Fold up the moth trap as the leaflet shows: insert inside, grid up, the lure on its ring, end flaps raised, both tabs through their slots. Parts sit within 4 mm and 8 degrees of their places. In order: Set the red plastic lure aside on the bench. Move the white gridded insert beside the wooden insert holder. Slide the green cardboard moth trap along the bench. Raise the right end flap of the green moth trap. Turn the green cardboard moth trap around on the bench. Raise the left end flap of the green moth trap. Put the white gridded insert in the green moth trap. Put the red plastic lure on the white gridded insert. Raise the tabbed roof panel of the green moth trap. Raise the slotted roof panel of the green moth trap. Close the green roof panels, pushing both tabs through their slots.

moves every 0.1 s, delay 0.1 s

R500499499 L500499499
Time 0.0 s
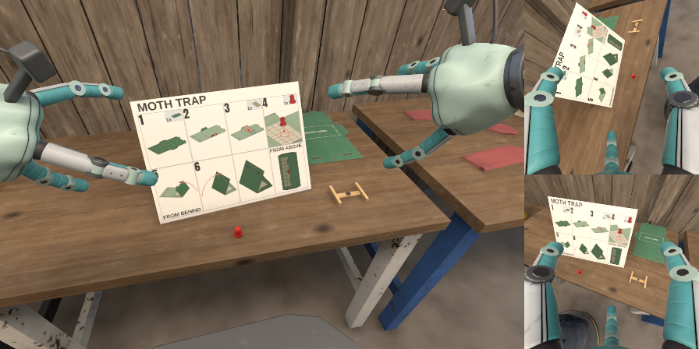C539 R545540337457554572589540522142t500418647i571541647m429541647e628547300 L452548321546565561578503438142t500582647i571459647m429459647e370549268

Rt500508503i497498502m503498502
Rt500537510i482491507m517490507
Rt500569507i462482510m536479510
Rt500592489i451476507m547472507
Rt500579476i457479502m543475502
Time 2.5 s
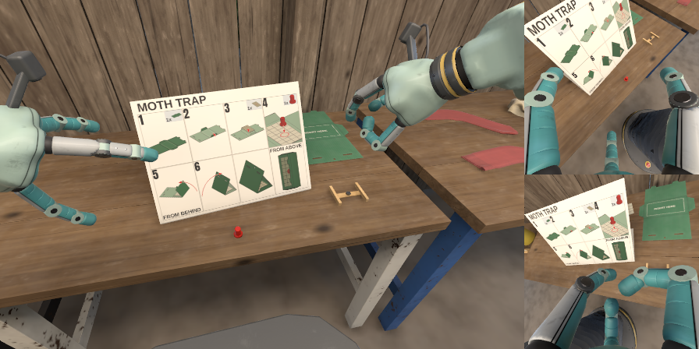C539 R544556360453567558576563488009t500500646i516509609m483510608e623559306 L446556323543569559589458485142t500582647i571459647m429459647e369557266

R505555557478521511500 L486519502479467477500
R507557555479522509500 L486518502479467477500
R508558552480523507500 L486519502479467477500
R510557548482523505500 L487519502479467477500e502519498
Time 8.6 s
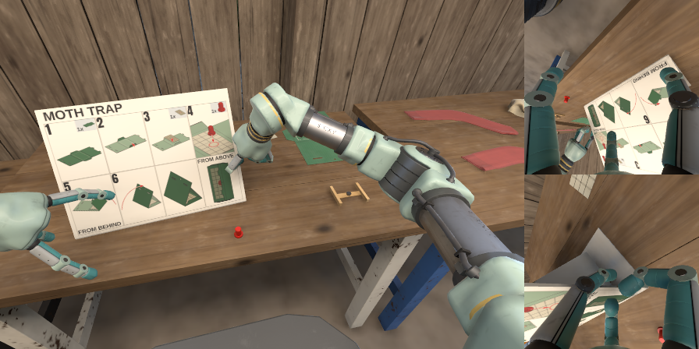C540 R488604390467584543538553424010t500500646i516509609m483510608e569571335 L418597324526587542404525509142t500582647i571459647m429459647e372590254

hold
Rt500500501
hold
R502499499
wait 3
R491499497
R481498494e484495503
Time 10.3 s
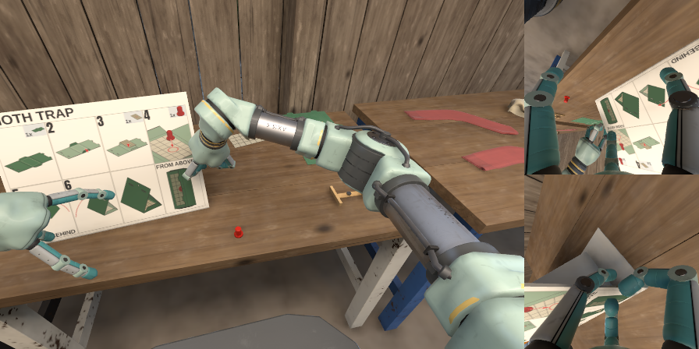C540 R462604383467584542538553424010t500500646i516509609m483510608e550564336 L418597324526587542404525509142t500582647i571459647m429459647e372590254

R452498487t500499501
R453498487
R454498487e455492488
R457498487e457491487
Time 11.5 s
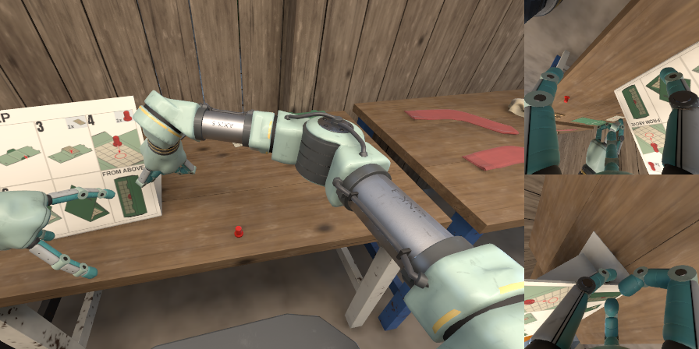C540 R442600374466584543538554425010t500500647i516509609m483510608e529556333 L418597324527587542404525509142t500582647i571459647m429459647e372590255

R515489485500500500500
hold
hold
hold
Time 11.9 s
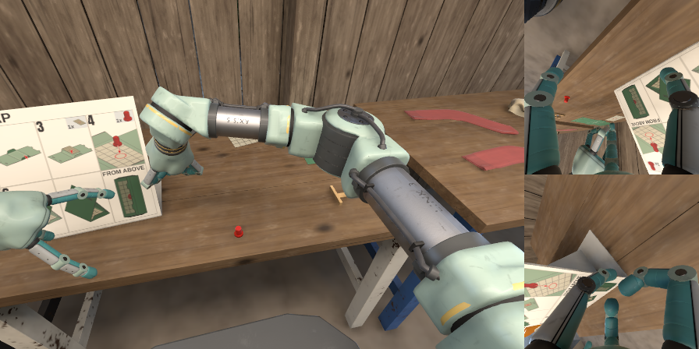C539 R447597369466584543538554425010t500500647i516509609m483510608e536554335 L418597325527587542404525509142t500582647i571459647m429459647e372590255

hold
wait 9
R513496501 L513499501500501501500t500492500i493504500m507504500
R527494503499501501500 L526499503501502502500t500488500i489506500m511506500e507496517
R547492504497505503500 L545500507501503504500t500489500i490506500m510506500e512492530
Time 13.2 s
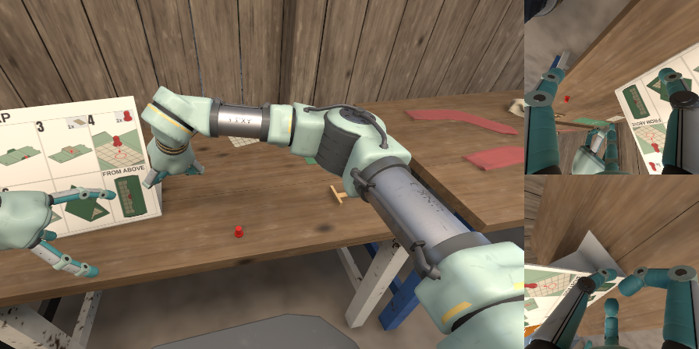C539 R449596369467584543538554425010t500500647i516509609m483510608e537553336 L420597325526587542404525510139t500578647i567461647m433461647e372590255

R560492501494511506500 L559500509501503506500t500491500i491505500m509505500e515484540
R569495495489520509500 L568501510501504506500t500494500i490506500m510506500e521479549
R572498489485527512500 L572501511501504507500t500495500i490506500m510506500e524472554
R573500485482531514500 L573501511502505506500t500495500i491505500m509505500e530468556
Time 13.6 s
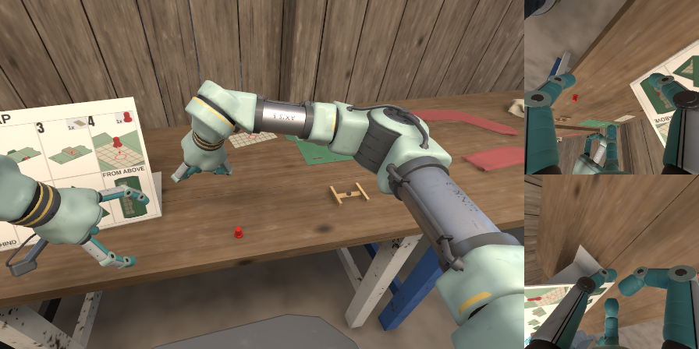C540 R467595370466585541523550416010t500500647i516509609m483510608e554554337 L438598328523588542403519513112t500566647i554469647m446469647e376586267

R573501483481533515500 L573501510502505506500t500493500i490506500m510506500e537464557
R573501482481534516500 L573501510502505506500t500492500i490506500m510506500e543461556
R573501482481534516500 L573502510501504507500t500492500i490506500m510506500e549460555
R573501482481534516500 L570502510501504507500t500492500i490506495m510506495e552460550
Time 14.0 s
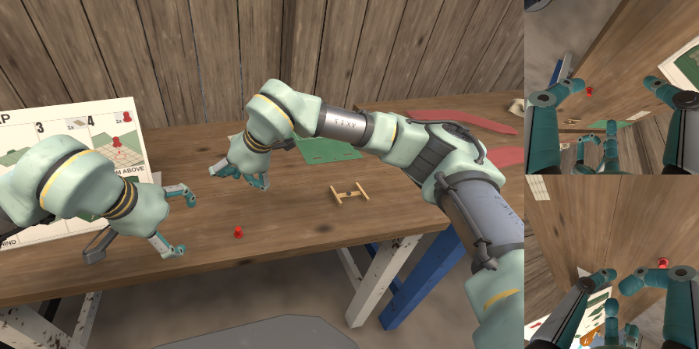C540 R488596365466587536487534407010t500500647i516509609m483510608e576560334 L458599331519588543402512518092t500559647i545474647m455474647e387574286

R574501482480534516500 L565502509501504506500t500492500i490506491m510506491e555467543
R573501482480534515500 L552501507501504505500t500491500i489506487m511506487e547473532
R572501482481534515500 L538500505t500490496i490505490m510505490e534479521
R570501482481533515500 L522499502t500488492i491505494m509505494
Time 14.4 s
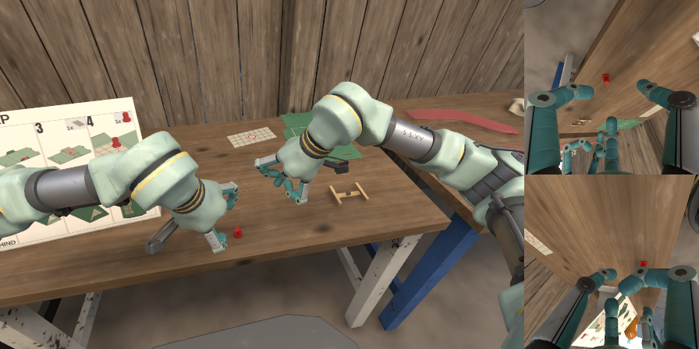C540 R511596359463587531448508415010t500500647i516509609m483510608e598567325 L480600335514589543403505522065t500549647i531482639m469482639e404562301

R566500483482531514500 Lt500488489i497502498m503502498
R555500486485526512500 Lt500488489i496502499m504502499
R541500489489519508500 Lt500490493
R524500493494512505500 Lt500492497
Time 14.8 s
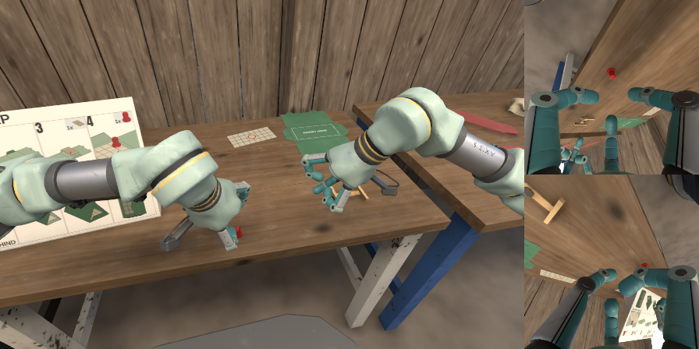C539 R535597354458587527421480443010t500500647i516509609m483510608e617571310 L485600336514589543403503524042t500532635i523486633m476486633e408558304

Lt500500502i496502498m504502498
Lt500498501i489507494m511507494
Lt500501499i501500500m499500500
Lt500495497i501500501m499500501
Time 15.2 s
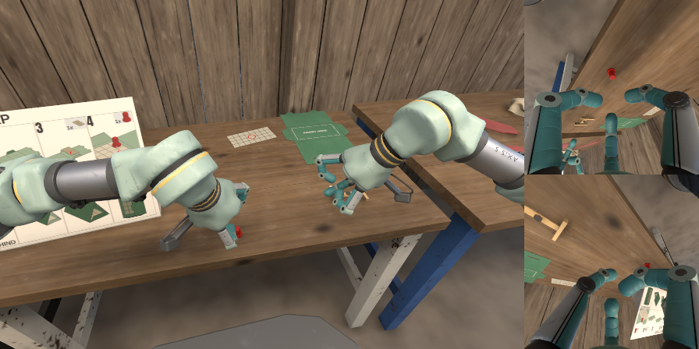C540 R539597353458586527417475450010t500500647i516509609m483510608e622571305 L485600336514589543403504524033t500528635i519489631m481489631e408558304

Lt500498498i506497503m494497503
hold
R499498499
R498498499 Lt500500501
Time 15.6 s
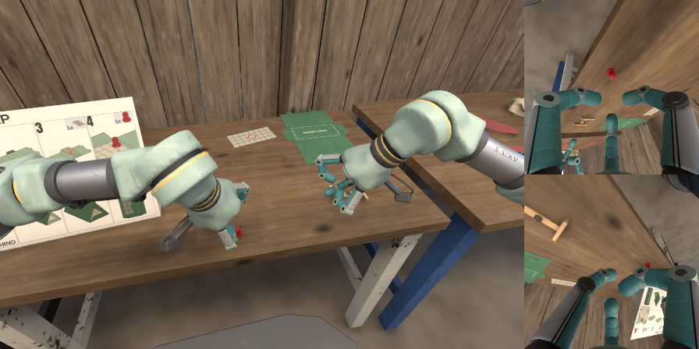C540 R539597353458586527417475450010t500500647i516509609m483510608e622571305 L485600336514589543403503524034t500525632i521488632m479488632e408558304

hold
hold
hold
L501509506497501499500
L502520513494502497500
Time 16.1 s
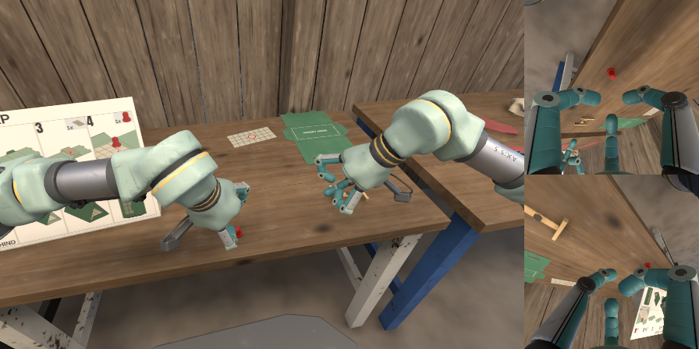C540 R539597353458587527417475450010t500500647i516509609m483510608e622571305 L485600336514589543403503524034t500525633i522488632m478488632e408558304

R499499499 L504534521489503495500
L505541525487504493500
L505538524488504493500
L504530519491503495500
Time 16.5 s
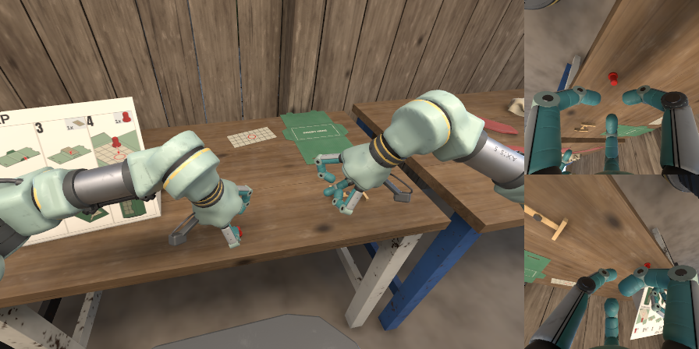C540 R539597353458587527417475450010t500500647i516509609m483510608e622571305 L487609341519593533404510526034t500525633i522488632m478488632e409567303

L502517511495502497500
hold
hold
hold
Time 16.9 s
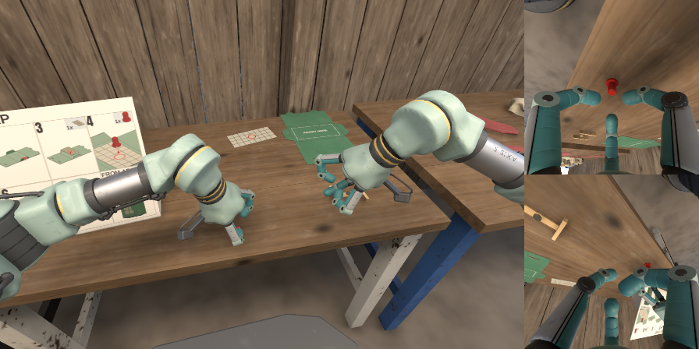C540 R539597353458587527417475450010t500500647i516509609m483510608e622571305 L488617346524594525405517527034t500525633i522488632m478488632e411573303

hold
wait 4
L499505499
L499512499
L499516499
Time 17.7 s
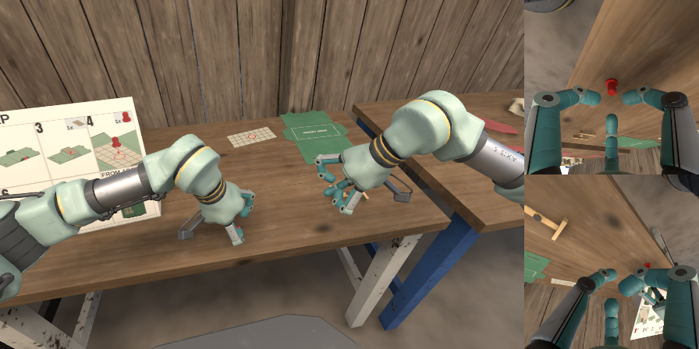C540 R539597353458586527417475450010t500500647i516509609m483510608e622571305 L488617346524594525405517528034t500525633i522488632m478488632e411574303

L499515498
L500513498
L500512499
L500508499
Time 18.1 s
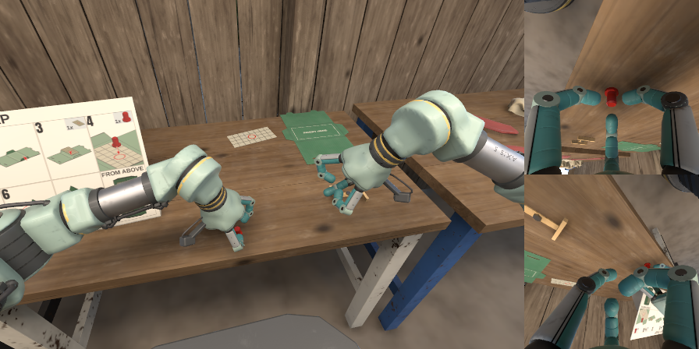C540 R539597353458587527417475450010t500500647i516509609m483510608e622571305 L488623346524594525405517528034t500525633i522488632m478488632e411577302

hold
hold
hold
Lt500495500i496502501m504502501
hold
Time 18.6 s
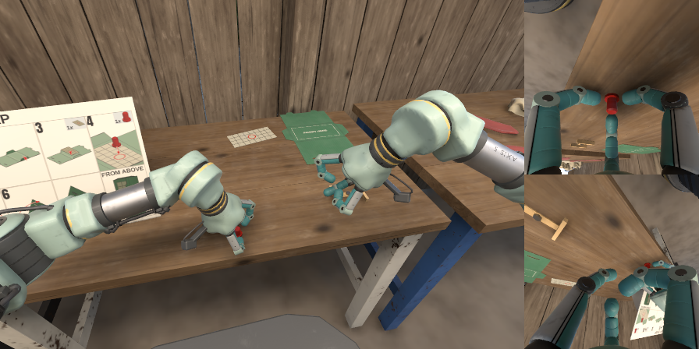C540 R539597353458586527417475450010t500500647i516509609m483510608e622571305 L488625346524594525405517528034t500525633i522488632m478488632e411579301

Lt500495500i496502500m504502500
Lt500496500i495503500m505503500
L499499499i495503500m505503500
Lt500497500i495503500m505503500
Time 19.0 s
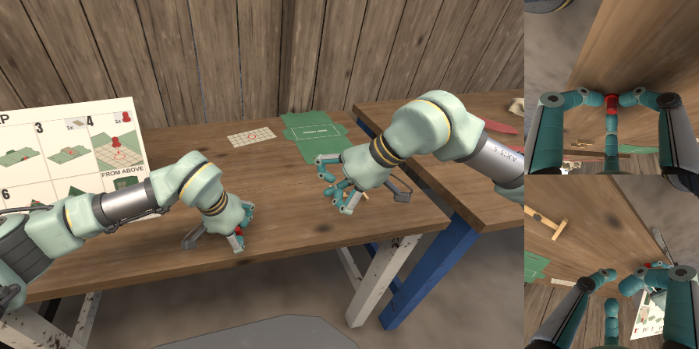C540 R539597353458586527417475450010t500500647i516509609m483510608e622571305 L488625346524594525405517528024t500519633i518490633m482490633e411579301

Lt500496500i495503500m505503500
Lt500496500i495503500m505503500
Lt500495500i495503500m505503500
Lt500500499i498501498m502501498
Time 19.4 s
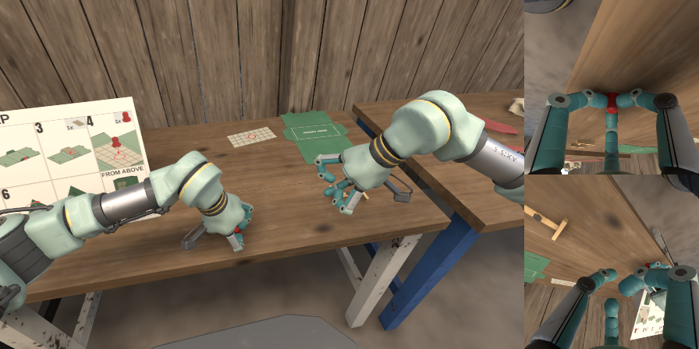C540 R539597353458586527417475450010t500500647i516509609m483510608e622571305 L488625346524594525405517528013t500515633i512493633m488493633e411579301

Lt500498497i496503496m505503496
Lt500496495i493504493m507504493
Lt500495496
Lm506503496
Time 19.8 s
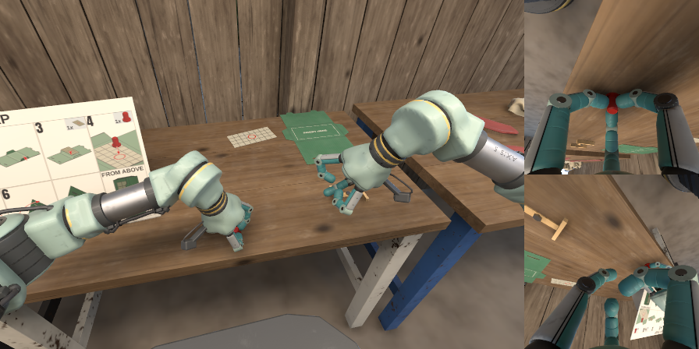C540 R539597353458587527417475450010t500500647i516509609m483510608e622571305 L488625346524594525405517527011t500515632i511494632m489494632e411579301

Li494504496
Lm505503498
hold
hold
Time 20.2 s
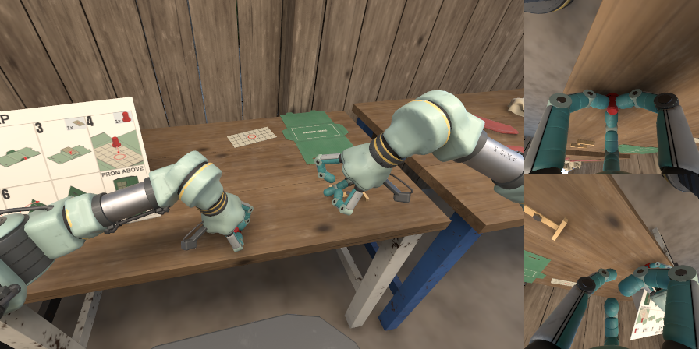C540 R539597353458586527417475450010t500500647i516509609m483510608e622571305 L488625346524594525405517528010t500515632i511494632m490494631e411579301

L500494499
L499488499
L498476498
L494467496
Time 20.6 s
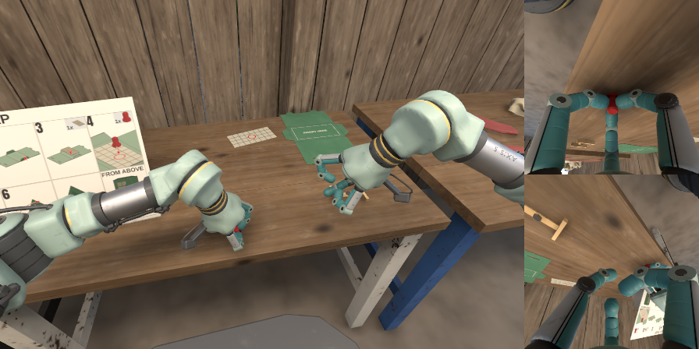C540 R539597353458587527417475450010t500500647i516509609m483510608e622571305 L488624346524594525405517528011t500515632i511494632m490494632e411578302

L479465489502498503500
L463468481503497505500
L446475473505495508500
L437479469506495509500
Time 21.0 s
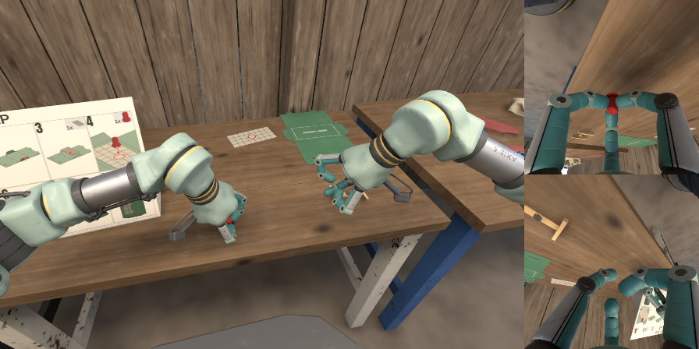C540 R539597353458586527417475450010t500500647i516509609m483510608e621571305 L482614344521594527405514526011t500515632i511494632m490494632e406571301

L432482467506494510500
L431483467506494510500
L432483466506494510500
L432483466507494510500
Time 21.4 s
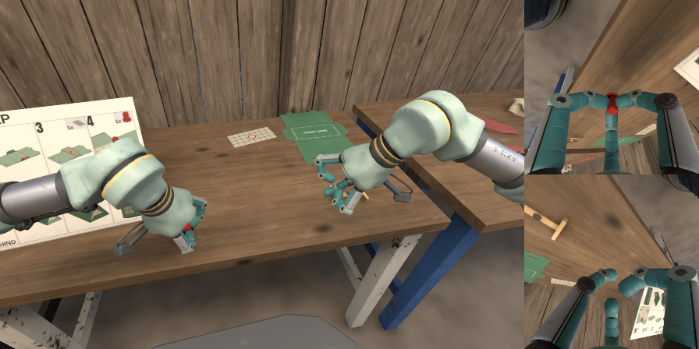C540 R539597353458586527417475449010t500500647i516509609m483510608e622571305 L461608334510593534402502521010t500515632i511494632m490494632e390563291

L434484467506494510500
L437485469506494509500
L449487475505495508500i493505495m504503497
L462490481503497506500
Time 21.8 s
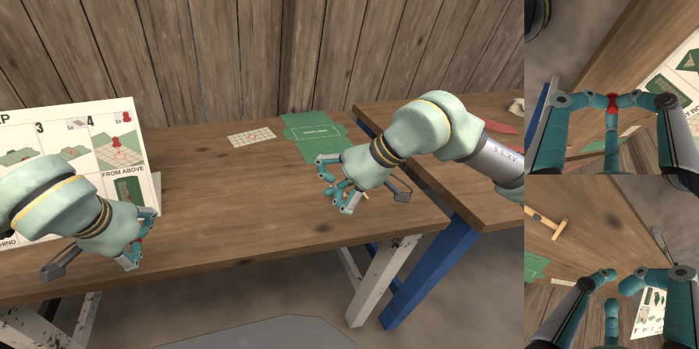C539 R539597353458586527417475450010t500500647i516509609m483510608e622571305 L439603324497591542401490514010t500515632i511494632m490494632e375557276

L478494488
L490497494501499502500
hold
L499499499
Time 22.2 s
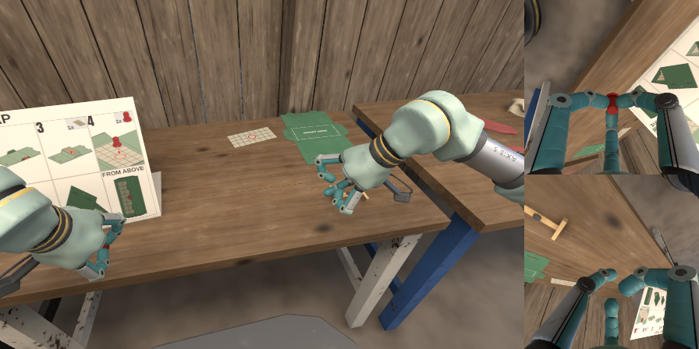C539 R539597353458587527417475450010t500500647i516509609m483510608e622571305 L429600320491589544402485511010t500515632i511494632m490494631e370555268

hold
hold
L499508506492500498500e504500506
L498518513483500497500
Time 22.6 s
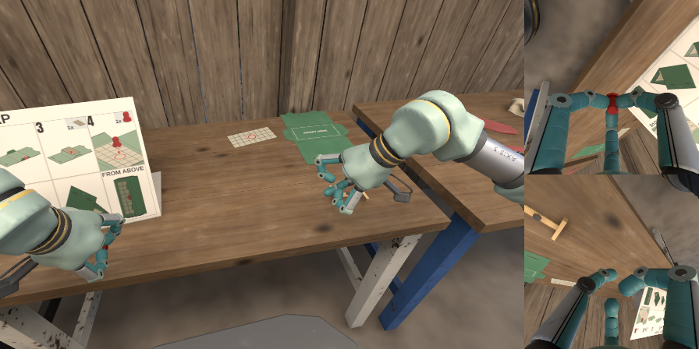C539 R539597353458587527417475450010t500500647i516509609m483510608e622571305 L429600320491589544402485511010t500515632i511494632m490494631e370555268

L496529522473500494500
L496537526468500493500
L496540524471500493500
L497539518477500495500
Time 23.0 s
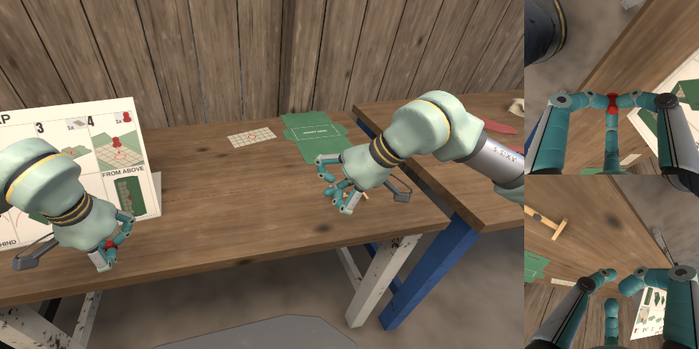C539 R539597353458587527417475450010t500500647i516509609m483510608e622571305 L428611326496599516401494514010t500515632i511494632m490494631e373557273

L498536510486500497500
L499532504
L500525501
L499516500
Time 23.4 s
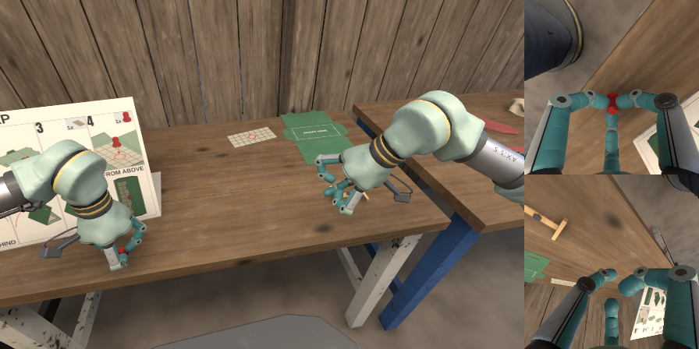C540 R539597353458587527417475450010t500500647i516509609m483510608e622571305 L428623329500600500401500514010t500515632i511494632m490494631e378562279

L499508499
L500503499t500497498i495504496m503502499
Lt500499500i498501499m501501500
Lt500501500i501499500m499500500
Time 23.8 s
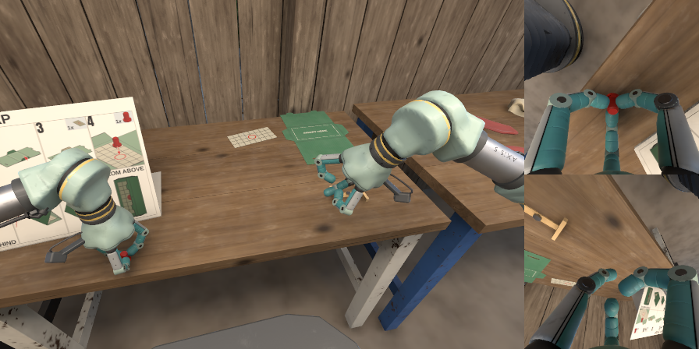C539 R539597353458586527417475450010t500500647i516509609m483510608e622571305 L427626329500600500401500514010t500515632i511494632m490495631e378565279

Lt500502500i502499500m498499500
Lt500503500i503498500m497498500
Lt500504500i504498500m496497500
Lt500508500i508495500m492495500
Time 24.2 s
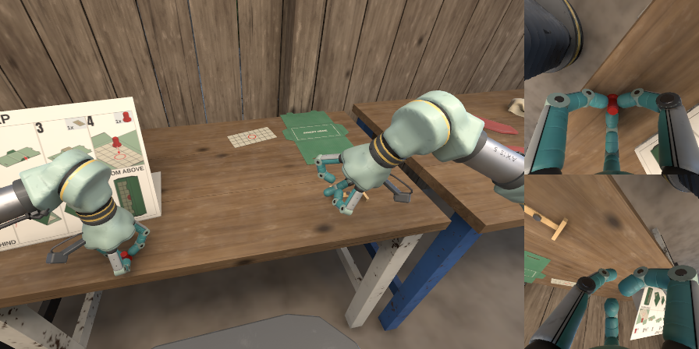C540 R539597353458587527417475450010t500500647i516509609m483510608e622571305 L428626329500600500401500514016t500518632i513493632m488493631e378565279

Lt500505500m493495501
hold
Lm497498501
hold
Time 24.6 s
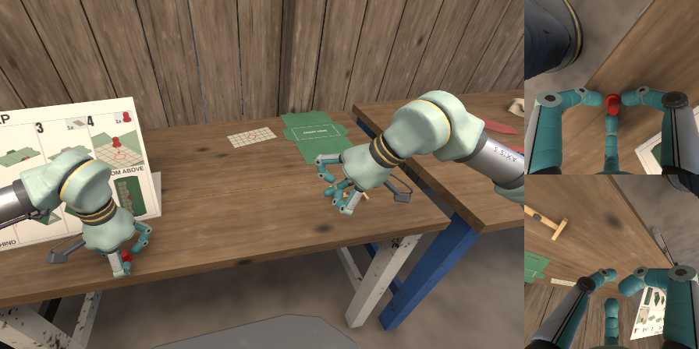C539 R539597353458587527417475450010t500500647i516509609m483510608e622571305 L428626329500600500401500514031t500524632i521488632m480488632e378565279

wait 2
Rt500499500
Rt500488504i503502511m497502511
Rt500463509i517510531m483510531
Rt500442506i540523538m460523538
Rt500436497i549528526m451528526
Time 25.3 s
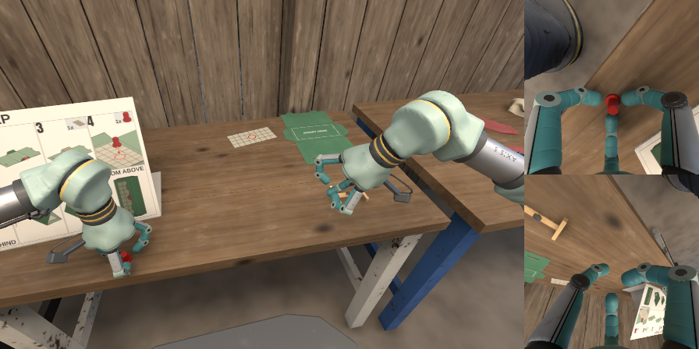C539 R539597353458587527417475450037t500478654i524514630m475514629e622571305 L428626329500600500401500514032t500524632i521488632m480488632e378565279

Ri536521510m464521510
Rt500473492i521512499m480512499
Ri508505498
hold
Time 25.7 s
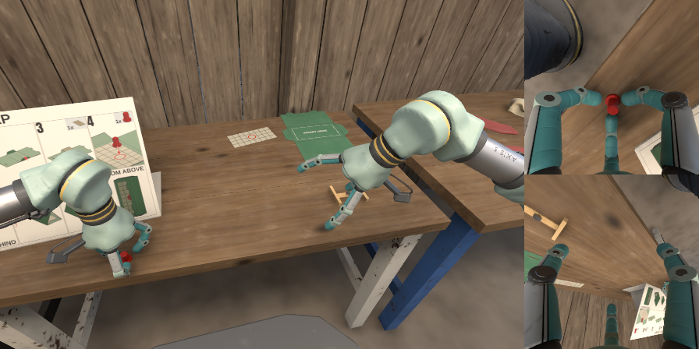C539 R539597353458587527417475450139t500424649i568539648m432539648e622571305 L428626329500600500401500514032t500524632i521488632m480488632e378565279

R502499498t500503499i497499499m503498499 L500497499
R513499496500499497500t500510500i490494500m510494500 L500485499
R528499494500497494500t500512500i490494500m510494500 L499472498501500499500
R547498490500496490500t500505501i497498501m503498501 L494458496507499495500
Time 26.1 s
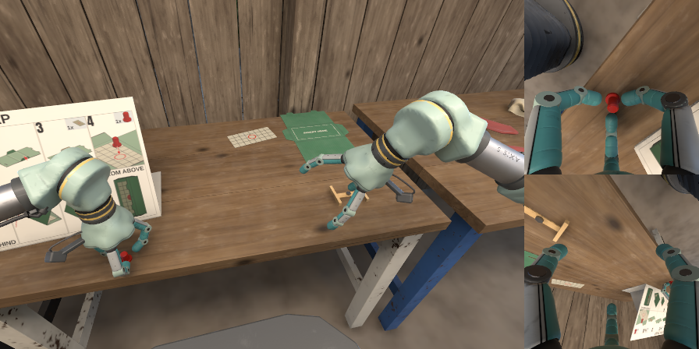C540 R541597352459587527417476449132t500426647i564537647m437537647e623570304 L428624329500600500401500514032t500524632i521488632m480488632e378564279

R562499487500494487500t500512502i485491503m516491503 L488450492514497491500
R572499485500494485500t500499500i498499500m502499500 L479447488522495484500
R576499484500493483500t500499499 L474448485528493480500
R578499484500493483500t500497499i504502499m497502499 L473456485528493480500
